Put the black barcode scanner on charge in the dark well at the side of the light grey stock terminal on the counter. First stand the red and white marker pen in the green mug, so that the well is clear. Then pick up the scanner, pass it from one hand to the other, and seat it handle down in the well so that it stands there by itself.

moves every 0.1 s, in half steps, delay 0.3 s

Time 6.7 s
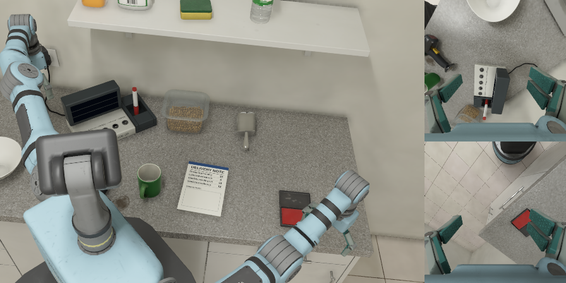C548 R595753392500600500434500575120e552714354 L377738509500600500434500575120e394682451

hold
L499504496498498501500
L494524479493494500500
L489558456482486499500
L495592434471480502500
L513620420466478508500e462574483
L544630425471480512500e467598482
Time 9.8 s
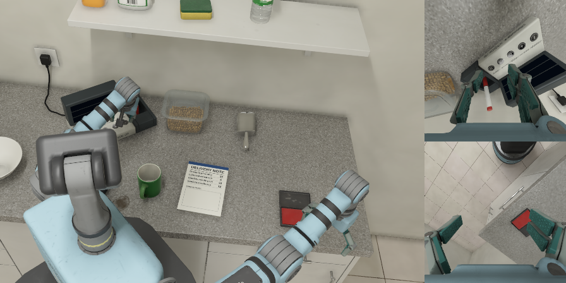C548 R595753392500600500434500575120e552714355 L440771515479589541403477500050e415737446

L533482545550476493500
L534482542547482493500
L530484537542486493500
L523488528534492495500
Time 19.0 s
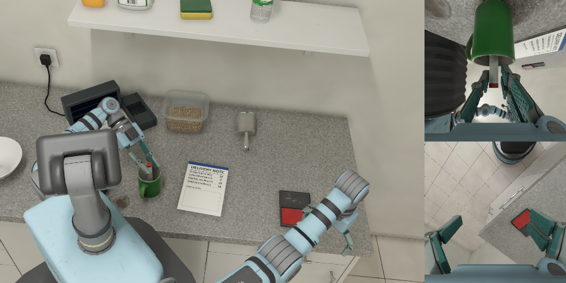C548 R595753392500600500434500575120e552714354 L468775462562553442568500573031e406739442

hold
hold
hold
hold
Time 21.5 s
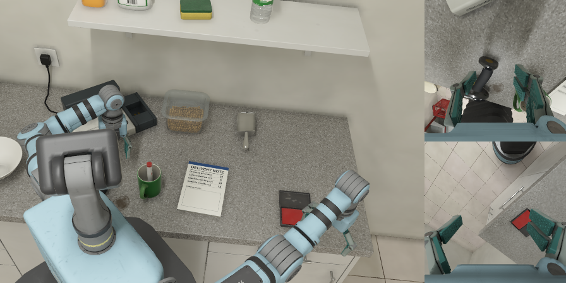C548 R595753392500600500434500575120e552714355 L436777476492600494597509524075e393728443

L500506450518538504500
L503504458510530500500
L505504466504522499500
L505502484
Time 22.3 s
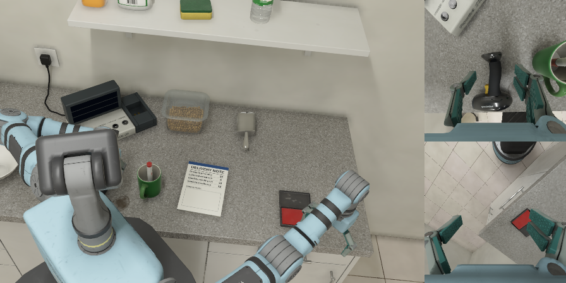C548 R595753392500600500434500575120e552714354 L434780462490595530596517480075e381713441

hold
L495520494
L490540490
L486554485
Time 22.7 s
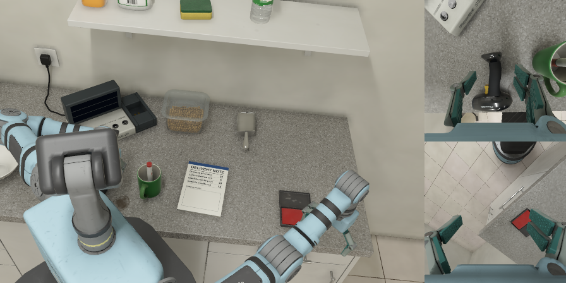C548 R595753392500600500434500575120e552714354 L434780462490595529597516480075e381713441

L484560482498500501500
L485554484
L489542486
L493530490
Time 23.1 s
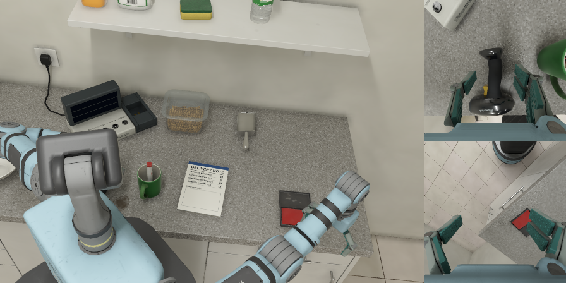C548 R595753392500600500434500575120e552714354 L432787460490595529597516480075e379723435

L498518494
L498508497
L499502498
hold
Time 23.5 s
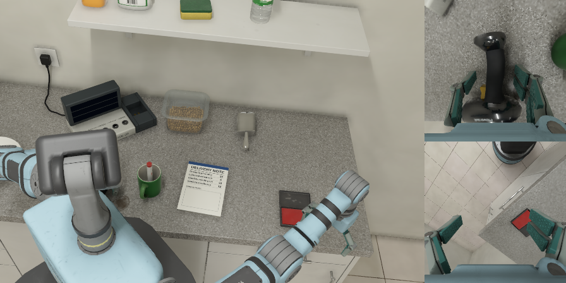C548 R595753392500600500434500575120e552714354 L430797457489595528596517479075e378733426

hold
L500500500500500500460
L500500500500500500460
L500500500500500500460
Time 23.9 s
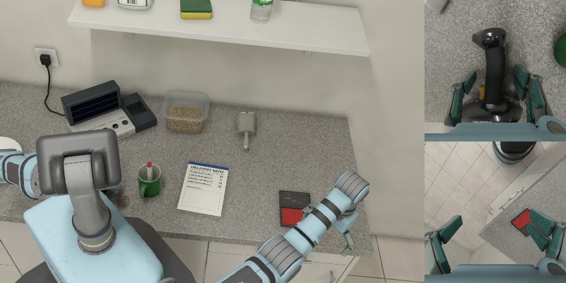C548 R595753392500600500434500575120e552714354 L429798457489595528596517480075e378734425

L500500500500500500460
L500500500500500500466
hold
hold
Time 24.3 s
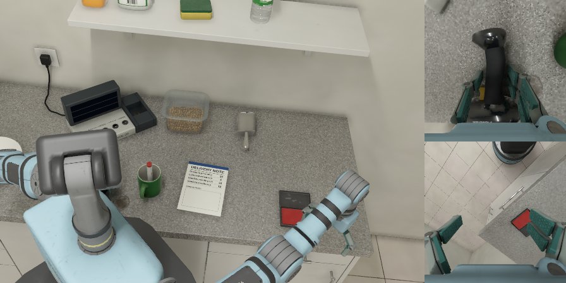C548 R595753392500600500434500575120e552714354 L429798457489595528596517480043e378734425

hold
R505510524512496493460 L513474510
R509524548526490488460 L526446521
R511536564537484482460 L534428525496496498500
R508542574544482479461 L538420524492492493500
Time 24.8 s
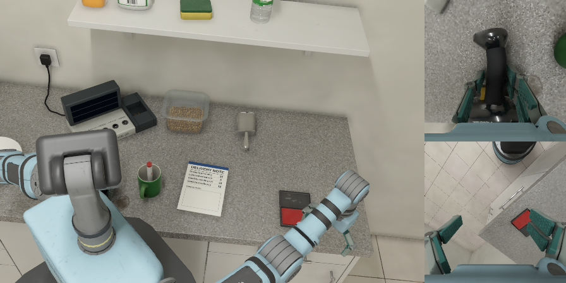C548 R595753392500600500434500575120e552714354 L429798457489595528596517480042e378734425

R501542572550482477500 L540420517488488487500
R493542565554480475500 L544420509482482483500
R482544553554478475500 L551416505476476478500
R472542543555478477500 L558414501474472475500
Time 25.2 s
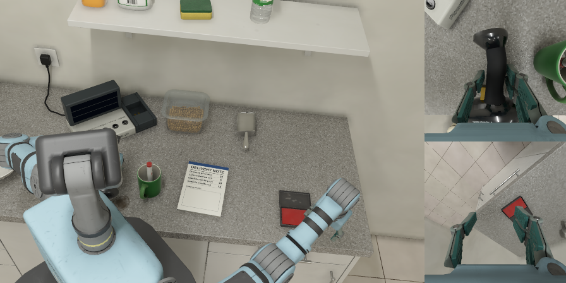C548 R596759405510597524426491567065e548724353 L436785462491596525597514482042e382727435

R462542533555480477500 L569414499470468470500
R453542520555480477500 L579418496469468468500
R444540509553480478500 L586428491468468467500
R440538497550480477500 L592436486468468467500
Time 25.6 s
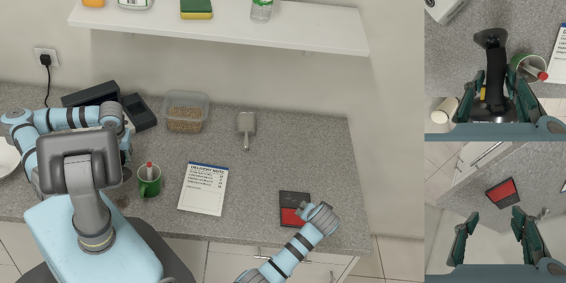C548 R593768417518578559415482550066e540743345 L446767463502600509600498498042e387716444

R442532486543484480500 L597450483466466468500
R446528481538486484500 L602462476466466468500
R450524480533488488500 L606476471468466467500
R454522479529490488500 L609486466466466465500
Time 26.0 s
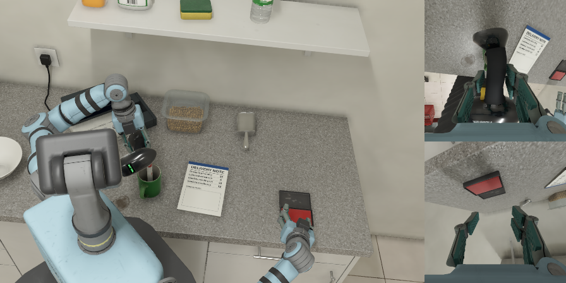C548 R582777420518548586406482530066e526759332 L464751462526596488594478525042e400724448

R454520479524490489500 L614500462464466465500
R457520480523490490500 L617512460466468465500
R456520478523490490500 L617526455468468467500
R456518475523490490500 L615534454469468468500
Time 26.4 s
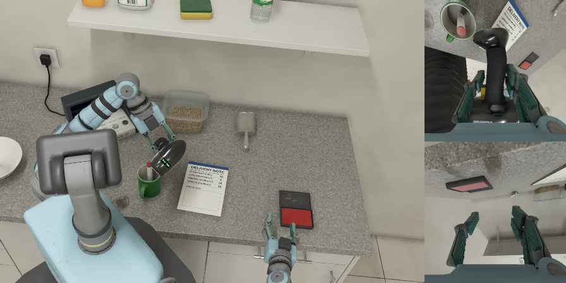C548 R571782416515524596403487518066e517765322 L486746456551582476578468554042e414734448

R454518475523490490500 L610540453470468470500
R451518471523490490500 L605546454471470472500
R451516471523492490500 L603552453472472473500
R454516472520492490500 L600556453475472474500
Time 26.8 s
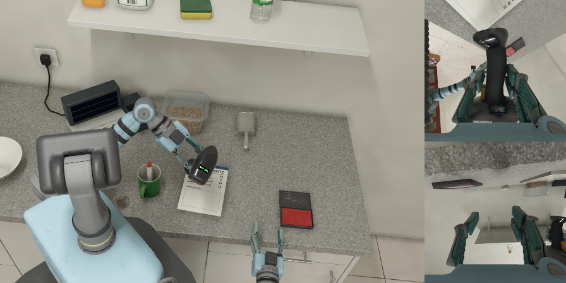C548 R562786412509508599401492510066e512767317 L511751447574562472555469577042e427750436

R462512476517494492500 L595562454478474477500
R474508482511496494500 L583566458478476481500
R486504491506496498500 L560576467485482486500
L532578479492488493500
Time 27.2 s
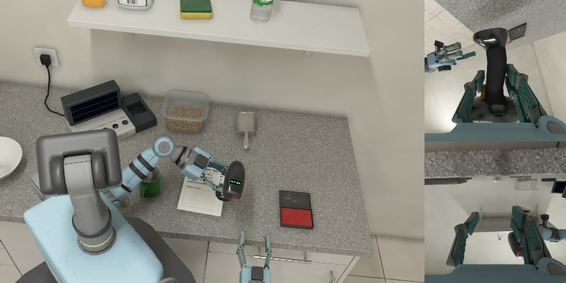C548 R552789406504491600400498504066e508768314 L534763437589540478533478592042e440762414

L510568490
L500550497
L497524500
L497508500
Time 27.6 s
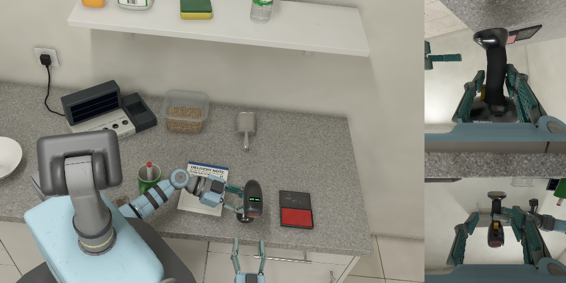C548 R548790403502486599400499502066e508768313 L548778431595528485520485597042e447765400

hold
hold
R499500498 L500498500499500498500
L498502501496500498500
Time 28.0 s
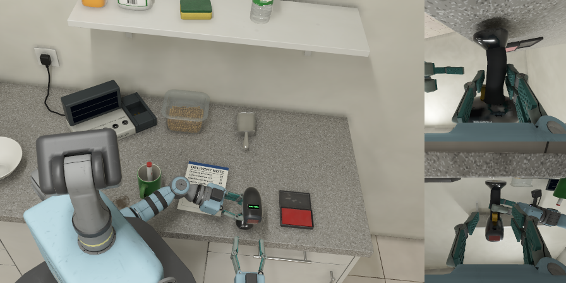C548 R548790404501486599400500501066e508768313 L548785430595528486519486597042e447765399

L498506504495500496500
L498510504496500495500
L498510501
L499510498
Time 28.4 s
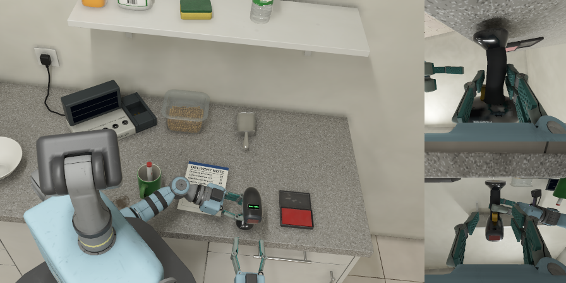C548 R548790403501486599400500501066e508768313 L548785430595528486519487597042e447765400

L499512498
L499510498
L500498500
hold
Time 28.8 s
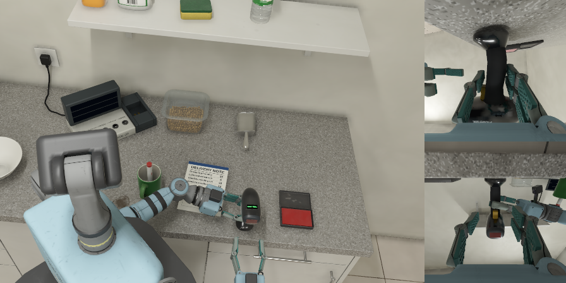C548 R548790404501486599400500501066e508768313 L548788431596525485518488598042e447765400

hold
L500500500
hold
hold
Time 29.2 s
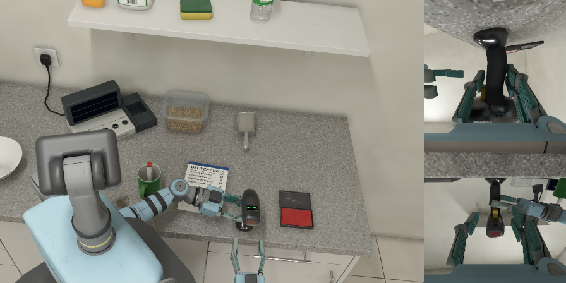C548 R548790403501486599400500501066e508768313 L548788431596526485518488598042e447765400

L499498498500500500529
hold
L500500500
hold
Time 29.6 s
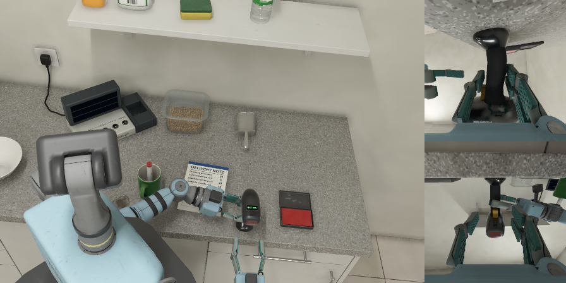C548 R548790404501486599400500501066e508768313 L548788431596525485518488598042e447765400

hold
hold
L476494505
R501500504 L450488510498498501500
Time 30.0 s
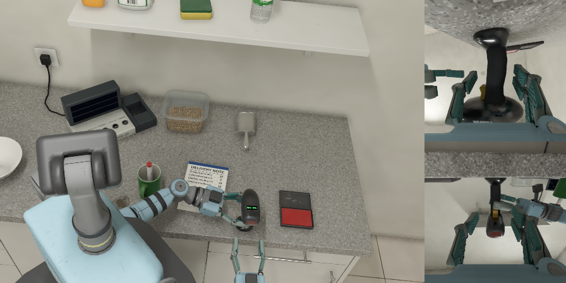C548 R548790404501486599400500501066e508768313 L548788431596525485518488598072e447765400

R499504528 L430482513
R497506557 L421478511
R499506583 L421478511
R501502594 L428482511500502497500
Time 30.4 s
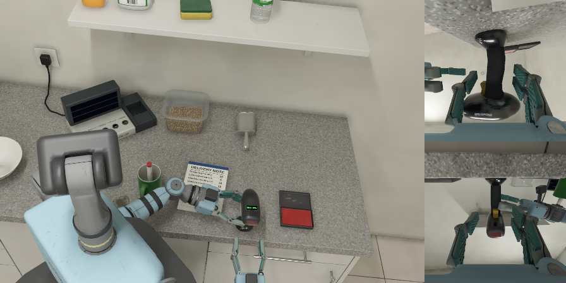C548 R548790404501486599400500501066e508768313 L543787432595526486518488598072e442766400

R501498589497498500500 L446486508
R500494570 L468490504
R500494550 L483494500499502498500
R502498529
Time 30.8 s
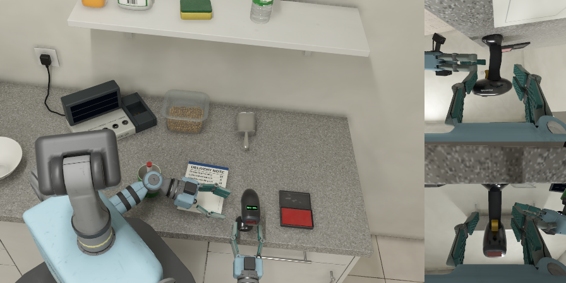C548 R548791420501485599400500501066e514764329 L526782434595526487517488598072e426767402

R502500513
hold
hold
hold
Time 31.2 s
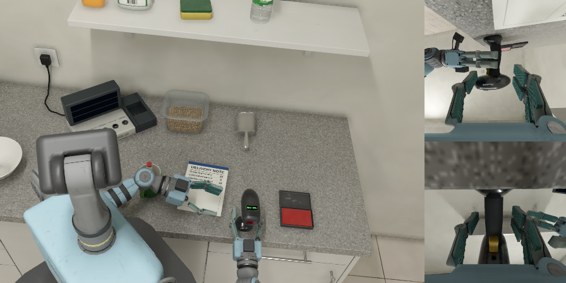C548 R548790431501485599400500501066e519758339 L521781435596526486518488598072e421766404

R500500500500500500460
R500500500500500500460
R500500500500500500460
R500500500500500500462
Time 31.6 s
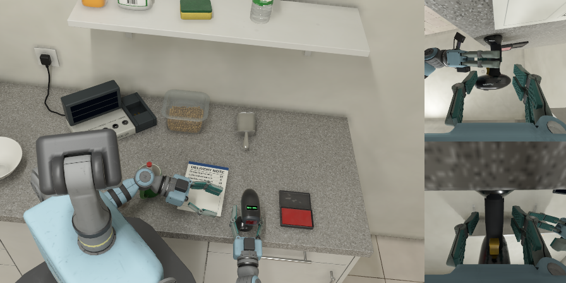C548 R548790431500486599400500500066e520757340 L521781435596525485518488598072e421766404

hold
hold
hold
hold
